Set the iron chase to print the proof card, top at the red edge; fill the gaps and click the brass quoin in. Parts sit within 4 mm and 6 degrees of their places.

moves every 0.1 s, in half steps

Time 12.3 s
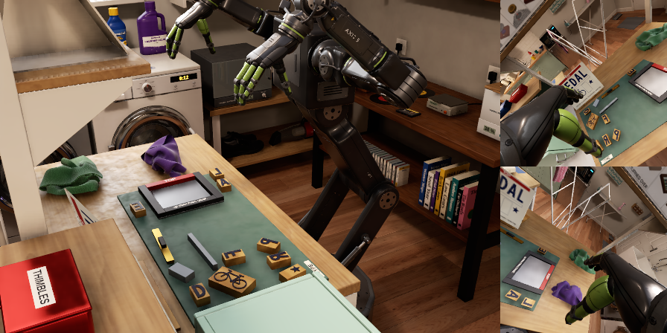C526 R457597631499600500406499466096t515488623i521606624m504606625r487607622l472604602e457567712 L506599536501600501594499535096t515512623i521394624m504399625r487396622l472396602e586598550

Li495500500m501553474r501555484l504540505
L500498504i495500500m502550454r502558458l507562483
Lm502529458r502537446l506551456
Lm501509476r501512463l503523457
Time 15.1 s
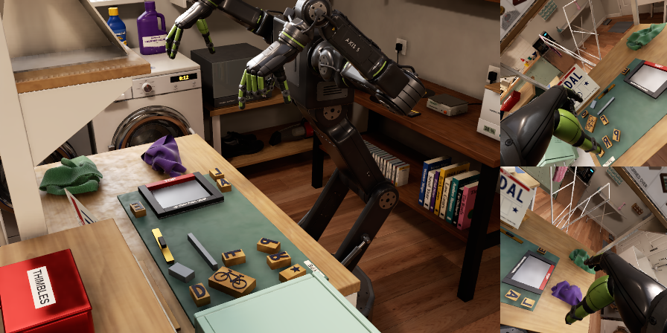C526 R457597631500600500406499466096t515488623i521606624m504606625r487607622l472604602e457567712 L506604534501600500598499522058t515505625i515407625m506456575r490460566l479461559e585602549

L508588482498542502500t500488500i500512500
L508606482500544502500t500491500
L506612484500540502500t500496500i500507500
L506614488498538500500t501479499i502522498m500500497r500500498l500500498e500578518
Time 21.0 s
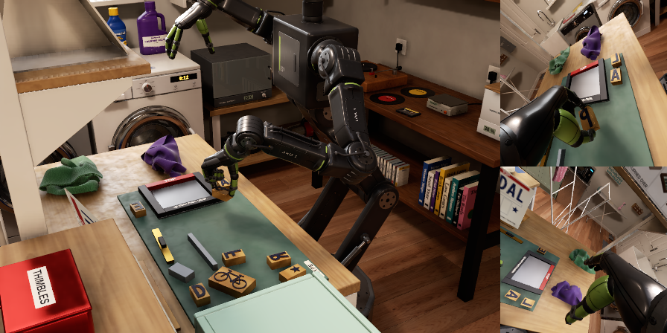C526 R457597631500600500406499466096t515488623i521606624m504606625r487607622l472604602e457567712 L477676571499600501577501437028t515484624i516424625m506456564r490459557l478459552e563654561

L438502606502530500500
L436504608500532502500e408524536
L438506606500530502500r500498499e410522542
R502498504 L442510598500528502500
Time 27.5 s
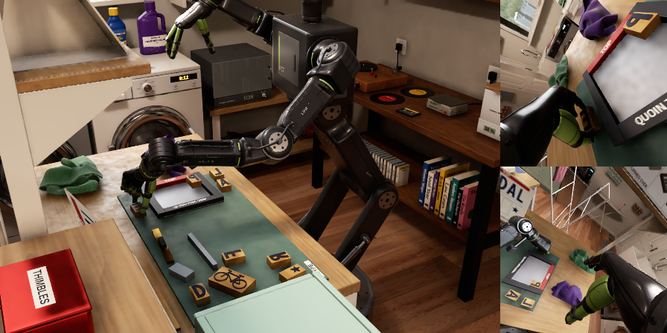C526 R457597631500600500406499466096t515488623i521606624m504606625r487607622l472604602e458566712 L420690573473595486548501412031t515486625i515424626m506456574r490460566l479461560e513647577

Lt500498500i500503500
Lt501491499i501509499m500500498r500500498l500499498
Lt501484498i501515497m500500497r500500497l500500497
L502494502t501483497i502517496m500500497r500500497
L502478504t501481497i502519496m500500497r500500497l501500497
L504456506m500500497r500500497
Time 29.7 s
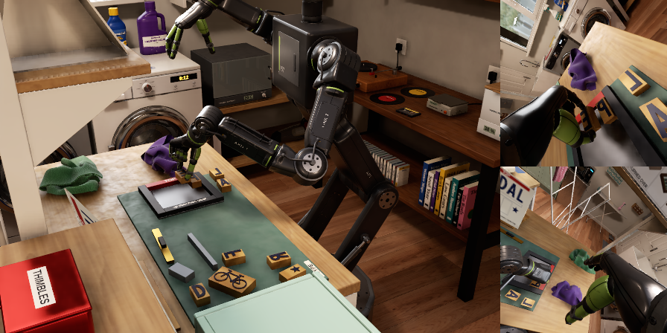C526 R457597631500600500406499466096t515488623i521606624m504606625r487607622l472604602e457566712 L448683607473595487547502412029t515485625i515426625m506455563r490457556l478458551e537663575

L502528506
L500524504
L502518506
L502508510
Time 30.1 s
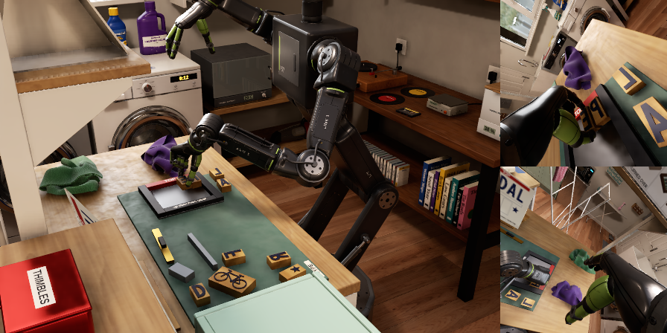C526 R457597631500600500406499466096t515488623i521606624m504606625r487607622l472604602e458566712 L448688608473595487547502412029t515485625i515426625m506455563r490457556l478458551e539664576

L502502510
L504500508
L504500506
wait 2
Lt501490499i501509499
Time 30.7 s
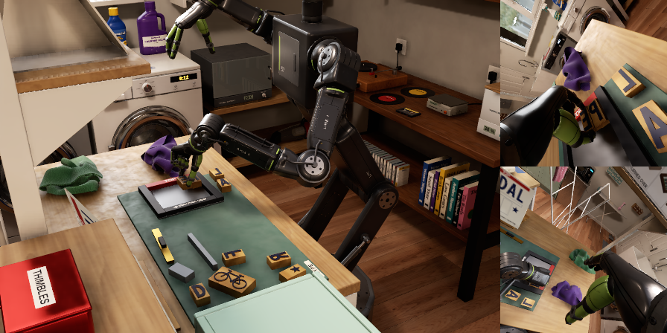C526 R457597631500600500406499466096t515488623i521606624m504606625r487607622l472604602e458566712 L448688609472595487547502412029t514485625i515426625m506455563r490457556l478458551e539665576

Lt501500500i501500500
Lt500502500i500498500
Lt500504500i500496500
Lt500505500i500493500m500501503r500501502l500501501
Li500492500m500501506r500504504l501502505
Lt501500500i501493500r500501505l500501504
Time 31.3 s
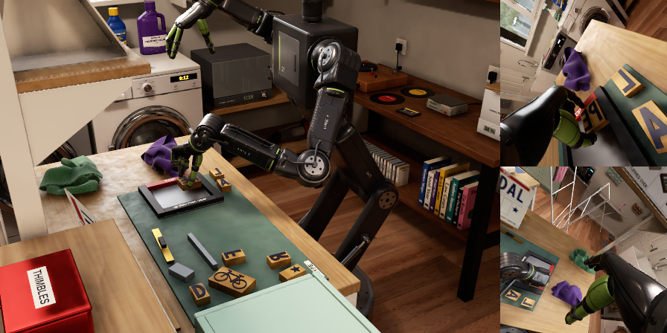C526 R457597631500600500406499466096t515488623i521606624m504606625r487607622l472604602e457566712 L449688609473595487547502412038t514491625i515419625m506456566r490459558l478460552e539665576

Li501495500m500500506r500501503l501502504
L500488502500498500500m500500506r500499504l501501504
L502468498500496500500t500498500l501501504
L504458476502482498500i500502500r500499503
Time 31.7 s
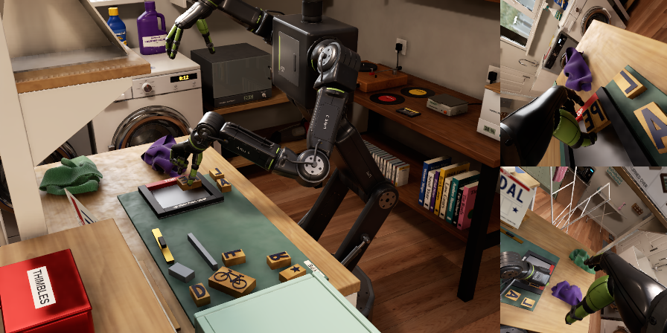C526 R457597631500600500406500466096t515488623i521606624m504606625r487607622l472604602e457566712 L449685609473595487548502412039t515489625i515414625m506457573r490459563l479461558e538664576

L510464442504458492500m500500501r500500502e510494488
L514474416508440490500t500503500i499500500l500500501
L516482402510432490500r500501501
L518490398512430492500r500501501
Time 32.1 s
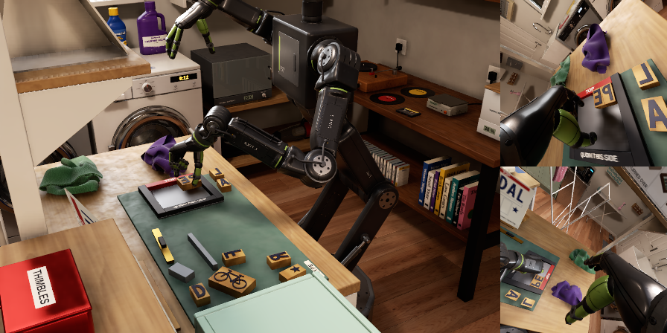C526 R457597631500600500406499466096t515488623i521606624m504606625r487607622l472604602e458566712 L451680592485598484579502439040t515491625i515415625m506457574r490459565l479461559e543663572

L518492396512426494500
L518494398512426494500
L518494398514428496500
L518496396514428498500e510504502
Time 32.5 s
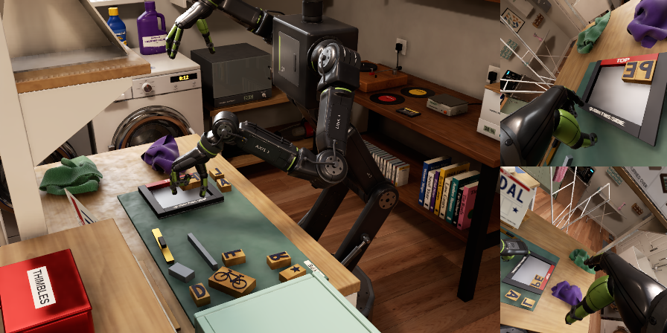C526 R457597631500600500406499466096t515488623i521606624m504606625r487607622l472604602e457567712 L456679568497599490599502490041t515491625i515415625m506457574r490460566l479461560e549662570

L520498396512428500500
L520498396512428502500
L520498396512428506500
L520500398512428508500
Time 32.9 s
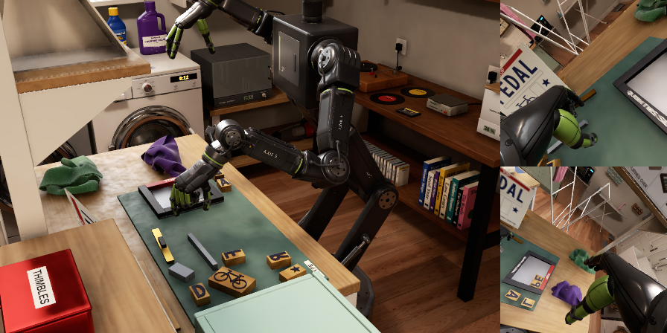C526 R457597631500600500406499466096t515488623i521606624m504606625r487607622l472604602e457566712 L460679545498600500590502544041t515492625i515415625m506457574r490460566l479461560e550663570

L522502398510428508500
L522500400510428508500
L520500400508428510500
L520502398506428512500
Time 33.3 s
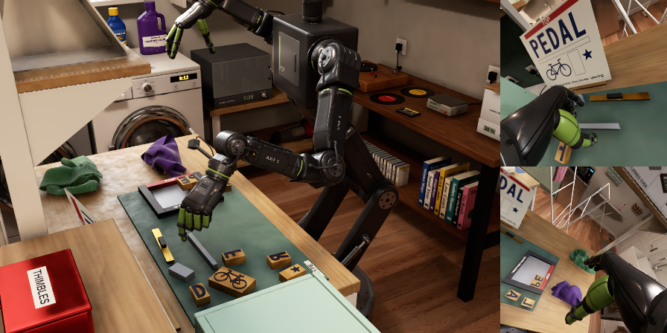C526 R457597631500600500406499466096t515488623i521606624m504606625r487607622l472604602e457566712 L464680522490599505553501585041t515492625i515415625m506457574r490460566l479461560e546662571

L522504400504428514500
L522504402502428514500
L520506402500428514500
L518506406498430514500
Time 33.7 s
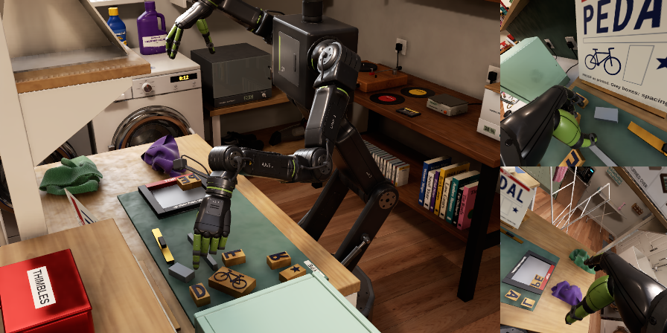C526 R457597631500600500406499466096t515488623i521606624m504606625r487607622l472604602e457566712 L468681499477597499500501600041t515492625i515415625m506457574r490460566l479461560e537658570

L516508416496436512500
L514508432496448508500
L510506454496464506500
L506502474496478504500
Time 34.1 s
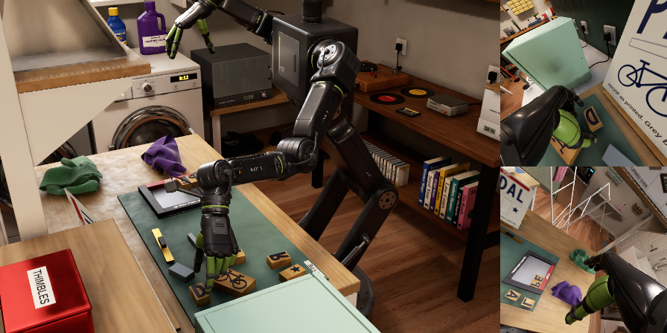C526 R457597631500600500406499466096t515488623i521606624m504606625r487607622l472604602e457566712 L471684483473595488462501592041t515492625i515415625m506457574r490460566l479461560e528650568

L502498492
hold
hold
hold
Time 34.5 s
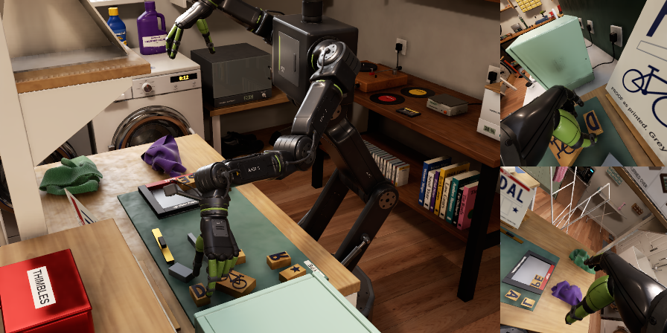C526 R457597631500600500406499466096t515488623i521606624m504606625r487607622l472604602e457566712 L471684481473595486458502591041t515492625i515415625m506457574r490460566l479461560e526648567

hold
L494500502498498500500
L488504500
L490512502
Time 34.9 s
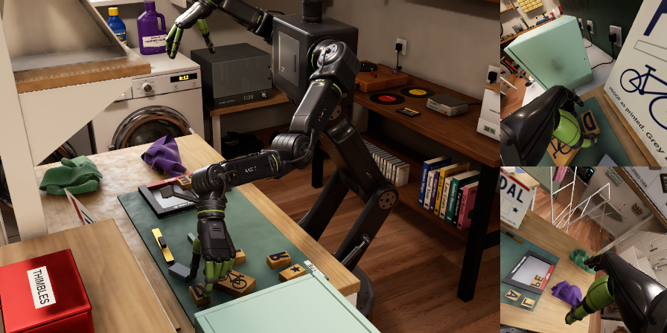C526 R457597631500600500406499466096t515488623i521606624m504606625r487607622l472604602e457566712 L469685481473595485457503590041t515492625i515415625m506457574r490460566l479461560e525647568

L498518504
L502518504
L504512502t500496500i501505500
L502504502
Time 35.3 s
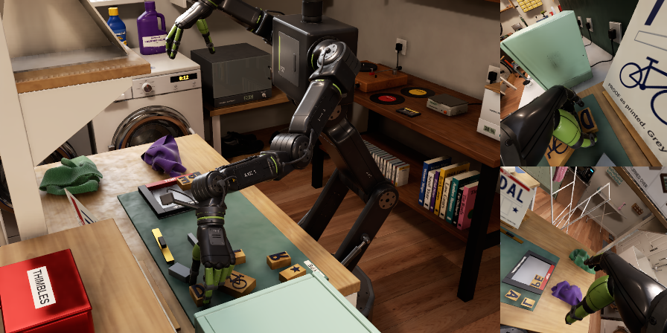C526 R457597631500600500406499466096t515488623i521606624m504606625r487607622l472604602e457566712 L470689480473595485457503590038t515490625i515417625m506457574r490460566l479461560e525647568

L502500504t500496500i500505500
Lt500497500i500505500
Lt500497500i500505500
Lt500497500i500505500
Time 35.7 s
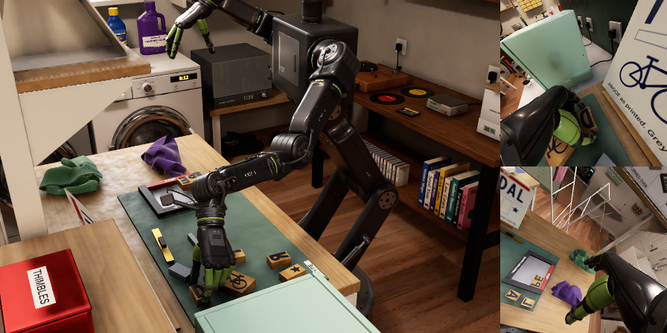C526 R457597631500600500406499466096t515488623i521606624m504606625r487607622l472604602e457566712 L469690481473595485457503590031t515486625i515423625m506457574r490460566l479461560e525648568

Lt500496500i500505500
Li500504500
Lt501490499i501510499m500500497r500500498l500499498
Lt501483497i502516497r500500497l501500497
L502492504t501483497i502516497m500500497r500500497l501499497
L502474504t501481497i502519496m500500497r500500497l501499497
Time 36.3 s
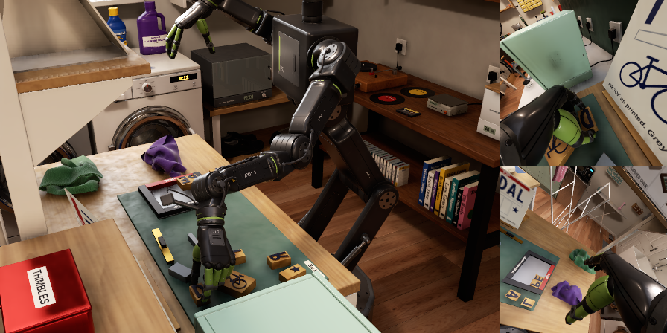C526 R457597631500600500406499466096t515488623i521606624m504606625r487607622l472604602e457566712 L469689481473595485457503590029t515484624i515425626m506456571r490460563l479461557e525648568

L500454508500502500500m500500497r500500497
L494444532500522500500m500500497r500500497l500500498
L488446560498544500500m500500497r500500497l500500498
L486460582498560500500e556552510
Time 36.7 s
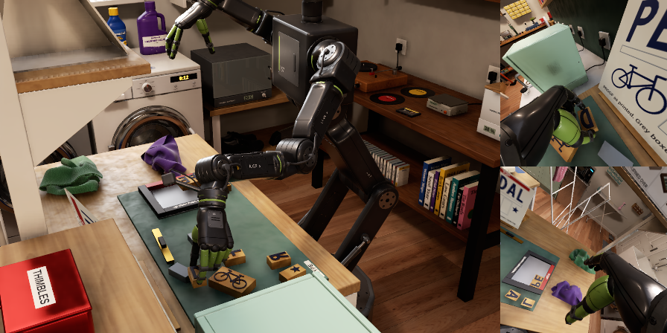C526 R457597631500600500406500466096t515488623i521606624m504606625r487607622l472604602e457566712 L468681485471595488468503595029t515484624i515425626m506456568r490460560l479460554e529653569

L480474596500572500500m500500497r500499497l500499498e560546510
L478486602500576500500e554536508
L476490600500576500500
L476492602502576500500m500499498r499499499l500499499
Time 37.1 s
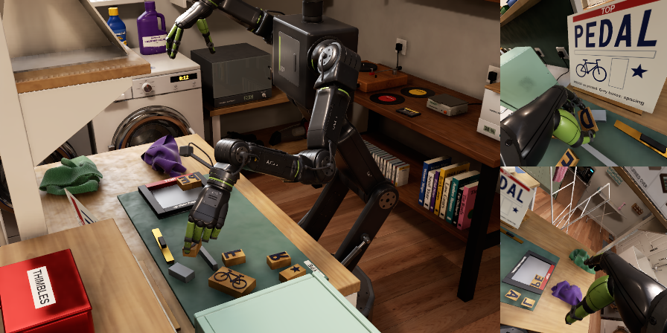C526 R457597631500600500406499466096t515488623i521606624m504606625r487607622l472604602e457566712 L463676509470595505527503596029t515484624i515425626m506456564r490459557l479459552e542661571

L476494602502576500500
L474496602500576500500
L474496602500578500500r500498499
L474498602502576500500
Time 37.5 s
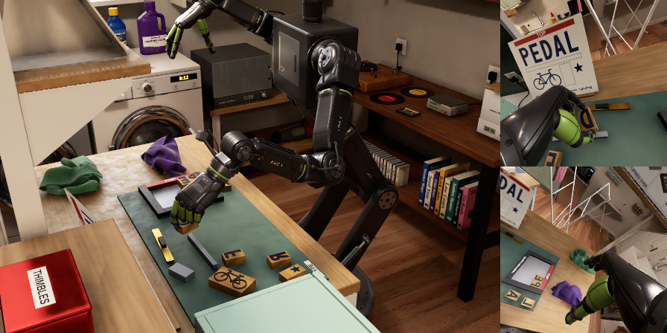C526 R457597631500600500406499466096t515488623i521606624m504606625r487607622l472604602e457567712 L458676531478595521575502567029t515484624i515425626m506455563r490458556l478458551e546663571

L474498604502576502500
L472498602502576502500
L472500604502576500500
L472502606502576500500
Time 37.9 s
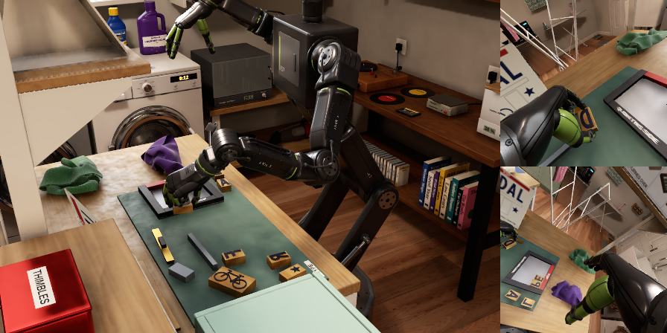C526 R457597631500600500406499466096t515488623i521606624m504606625r487607622l472604602e457567712 L452676554493595530599502516029t515484624i515425626m506455563r490457556l478458551e542661571

L472502606500576500500
L472500604500574500500
L472502608502576500500
L474504608502576500500
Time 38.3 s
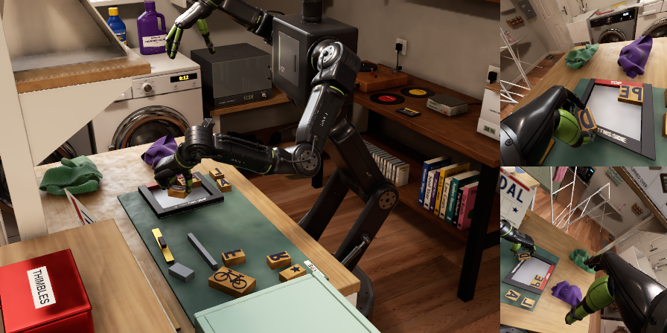C526 R457597631500600500406499466096t515488623i521606624m504606625r487607622l472604602e457566712 L447677577511595529591501459029t515484624i515425626m506455563r490457556l478458551e529657573

L474506606500574500500
L476506598500568500500
L478508588500560500500
L484508568500546502500
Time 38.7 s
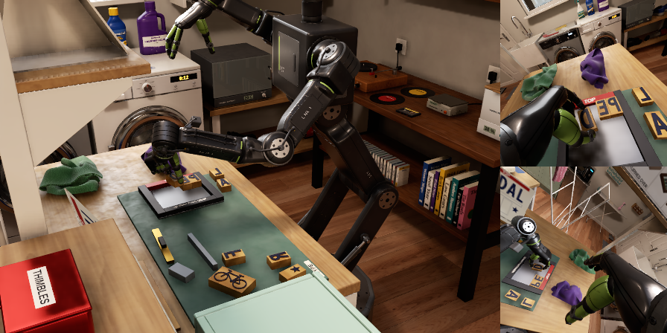C526 R457597631500600500406499466096t515488623i521606624m504606625r487607622l472604602e458566712 L442679597525595520559501419029t515484624i515425626m506455563r490457556l478458551e512651582

L492506544500530502500
L498502522500516500500
L500498508500504500500
L502498502
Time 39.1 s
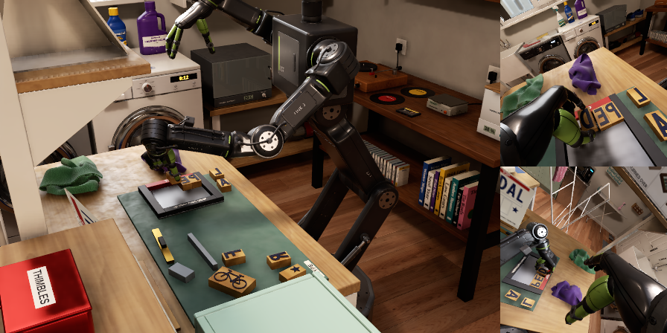C526 R457597631500600500406499466096t515488623i521606624m504606625r487607622l472604602e458566712 L441680603527595516546502411029t515484624i515425626m506455563r490457556l478458551e507649585

hold
L502500502
L502510500
L502522500
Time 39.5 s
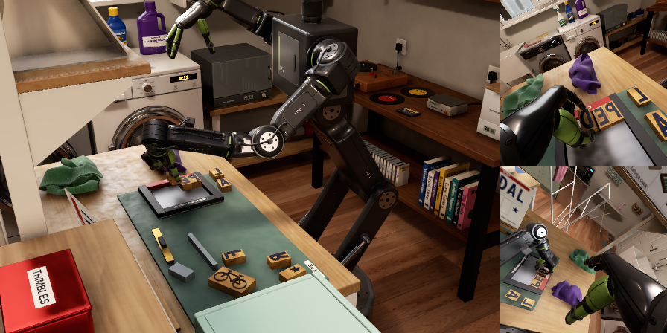C526 R457597631500600500406499466096t515488623i521606624m504606625r487607622l472604602e458566712 L441682603527595516546502411029t515484624i515425626m506455563r490457556l478458551e508649585

L502526502
L502524504
L502516506
L502508510500500502500
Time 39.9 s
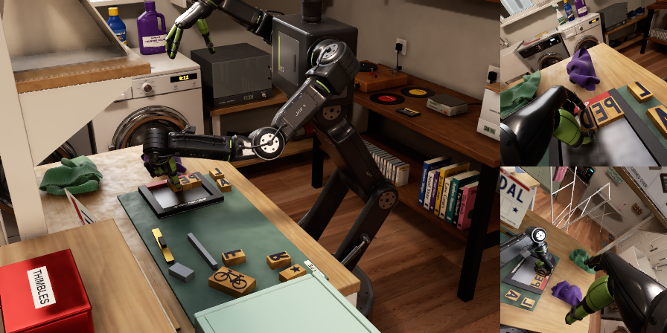C526 R457597631500600500406499466096t515488623i521606624m504606625r487607622l472604602e458566712 L441687603527595516546502411029t515484624i515425626m506455563r490457556l478458551e508651586

L502502510
L504500510
hold
hold
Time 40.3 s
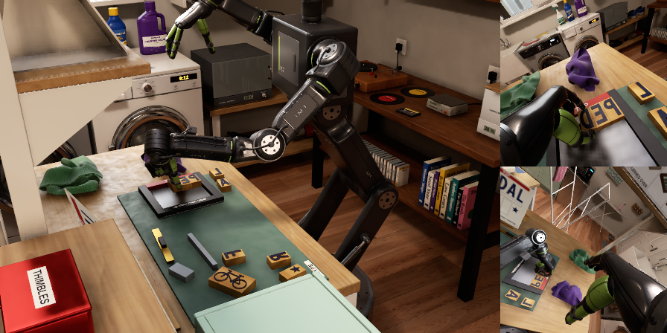C526 R457597631500600500406499466096t515488623i521606624m504606625r487607622l472604602e458566712 L441688605526595516546502411029t515485624i515425625m506455563r490457556l478458551e509652586

L504498502
hold
Lt501486498i501514497
Lt500495500i500505500
Lt500501500i500499500
Lt500503500i500497500
Lt501505500i501495500
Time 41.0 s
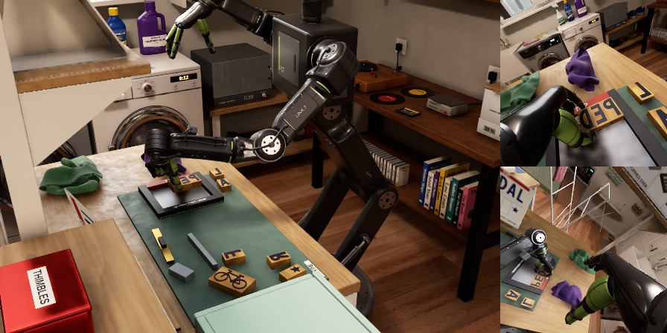C526 R457597631500600500406499466096t515488623i521606624m504606625r487607622l472604602e458566712 L441688605526595516546502411033t514487625i514422626m506455563r490457556l478458551e509652586

Lt501505500i501493500m500501505r500502504l501502502
Lt500502500i500495500m500502507r500501503l500501503
Lt500499500i500498500m500501508r500502507l501502506
L500494502m500500506r500501504l500501504
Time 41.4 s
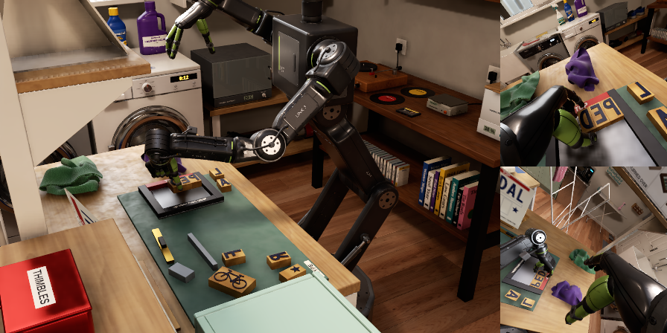C526 R457597631500600500406499466096t515488623i521606624m504606625r487607622l472604602e458566712 L441688604526595516546502411037t515490625i515417626m506457571r490459561l479460556e509652586

L502478502m500499504l500500503
L508460504r500500502l500500502
L538456504496502508500m500500501
L570462506492506516500t500501500i500499500m500500501r500500502e568536462
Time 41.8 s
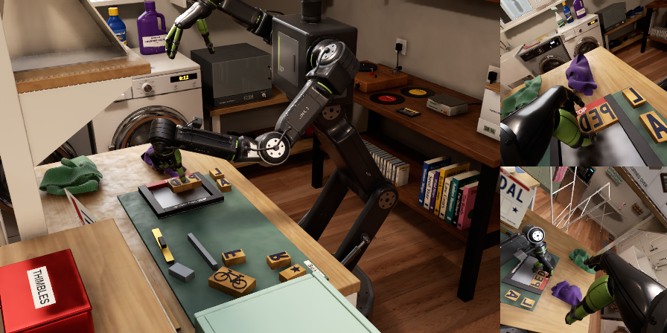C526 R457597631500600500406500466096t515488623i521606624m504606625r487607622l472604602e458566712 L446681605523596514545502411037t515489625i515417626m506456574r490459564l478461558e512653584

L598478508490508520500r500500502l501500501e600532440
L616494510488510522500e618530440
L616508512490510522500r500501501
L600514512492508520500
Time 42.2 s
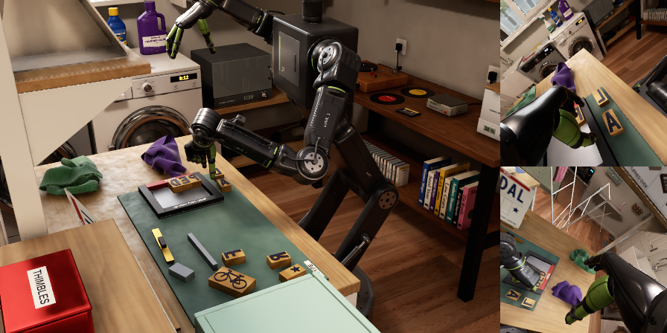C526 R457597631500600500406499466096t515488623i521606624m504606625r487607622l472604602e458566712 L469680606506600505539502408038t515490625i515416626m506456574r490460566l479461559e537661573

L574518510494506516500
L548518506496504510500
L524512504
hold
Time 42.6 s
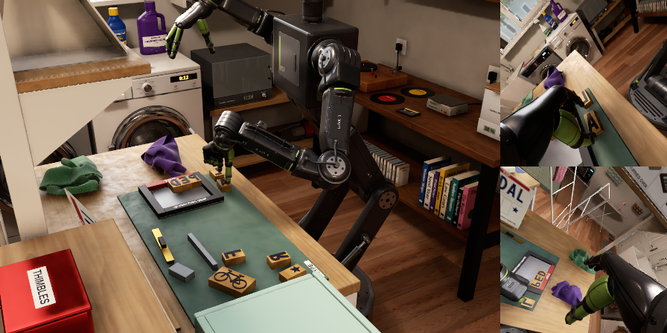C526 R457597631500600500406499466096t515488623i521606624m504606625r487607622l472604602e457567712 L478684607500600502536502407038t515490625i515416626m506456574r490460566l479461559e551663571

hold
hold
L502514500500502500500
L502528500
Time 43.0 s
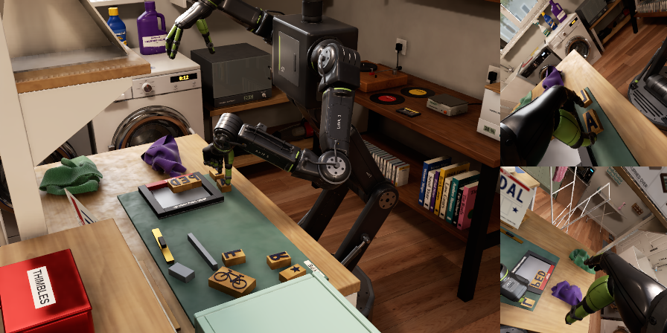C526 R457597631500600500406499466096t515488623i521606624m504606625r487607622l472604602e457567712 L478686607500600502536502407038t515490625i515416626m506456574r490460566l479461559e551664571

L502528500
L502516502498500502500t500496500i500504500
L502506502
Lt500496500i500504500
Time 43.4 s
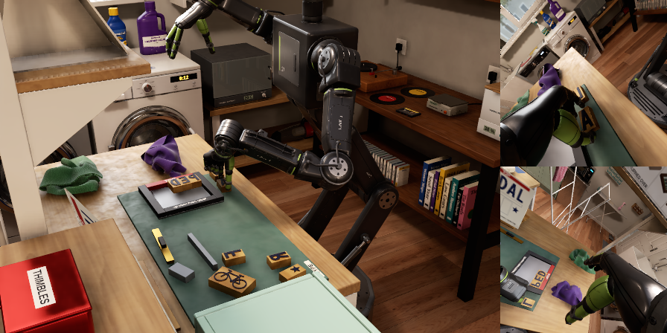C526 R457597631500600500406499466096t515488623i521606624m504606625r487607622l472604602e457566712 L478690606499600502536502407033t515487625i515420626m506456574r490460566l479461559e553665572

Lt500496500i500505500
Li500505500
Lt500497500i500506500
Lt500496499i500504499
Lt501489498i501510498m500500497r500499498l500500498
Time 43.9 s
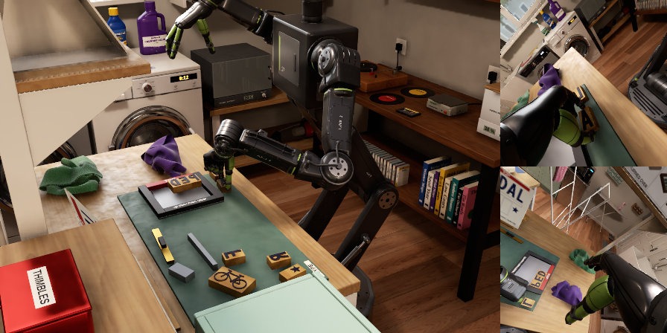C526 R457597631500600500406499466096t515488623i521606624m504606625r487607622l472604602e457567712 L478689606499600502536502407030t515485625i515423626m506456574r490460566l479461559e553665572

Lt501483497i502516497r500500497
Lt501483497i502517497m500500497r500500497l500500497
L500496504t501482497i502518497m500500497r500500497
L502478504m500500497r500500497l501499498
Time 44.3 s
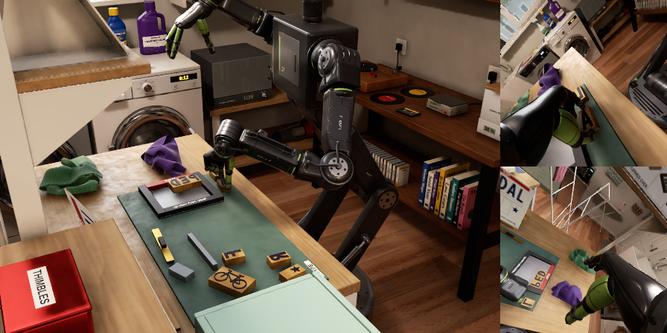C526 R457597631500600500406499466096t515488623i521606624m504606625r487607622l472604602e457567712 L478689606499600501536502407028t515484624i515424625m506456570r490460562l479460556e553665572

L498458502m500500497r500500497l501499498
L480440498m500500497r500500497l500499498
L456436496500496500500
L426452492500494498500m500500497r500499497l500500498
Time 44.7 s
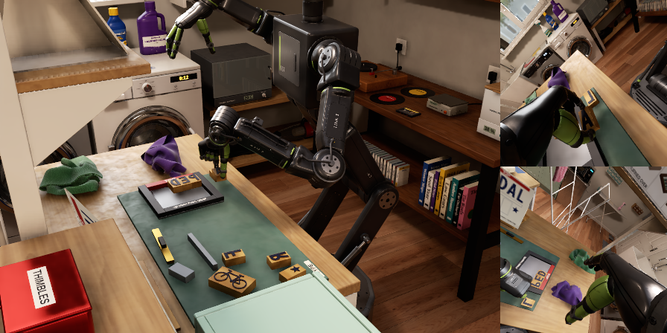C526 R457597631499600500406499466096t515488623i521606624m504606625r487607622l472604602e457566712 L473678606499600501537502407028t515484624i515424625m506456567r490460559l479459554e545661570

L402474486502492498500
L390492484500490500500m500500497l500499498
L392502484500490502500
L402508486500492502500m500499498r499499499l500499499
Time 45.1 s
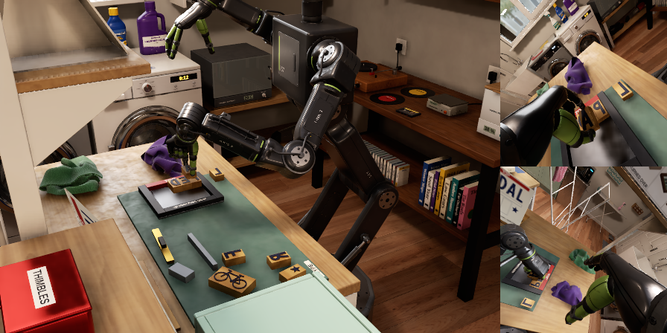C526 R457597631500600500406499466096t515488623i521606624m504606625r487607622l472604602e457566712 L450676602500600502543502410028t515484624i515424625m506456563r490459557l478459552e525656574

L416514490498492502500
L440516492
L462516496498496502500r500498499
L482510498
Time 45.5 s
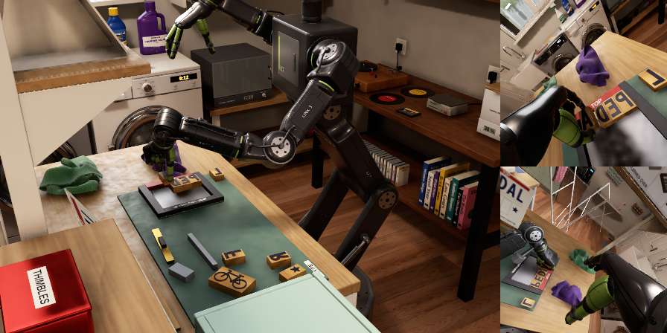C526 R457597631500600500406499466096t515488623i521606624m504606625r487607622l472604602e458566712 L436679600500600502546502411029t515484624i515424625m506455562r490458556l478458551e515651579

hold
hold
L502498504500500502500
L502500504
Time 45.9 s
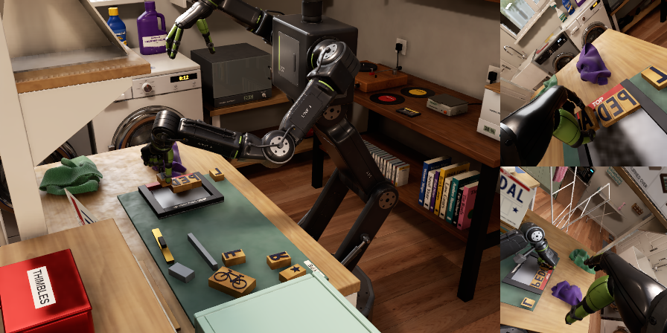C526 R457597631500600500406499466096t515488623i521606624m504606625r487607622l472604602e458566712 L435680600499600502547502412029t515484624i515424625m506455562r490457555l478458551e515651579

L500510502500498502500
L500522500
L502528502
L502526504
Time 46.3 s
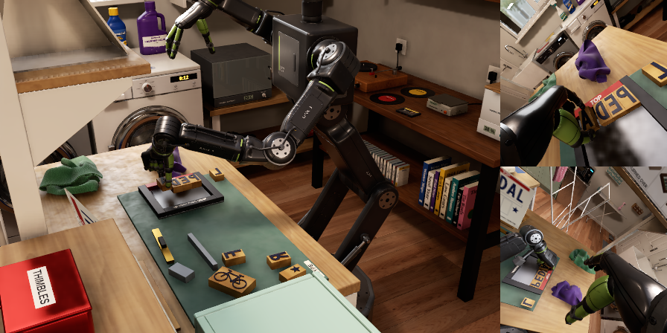C526 R457597631500600500406499466096t515488623i521606624m504606625r487607622l472604602e458566712 L434684599499600502547502412029t515484624i515424625m506455562r490457555l478458551e516653580

L502516508
L502508510
L504504510
L506502510
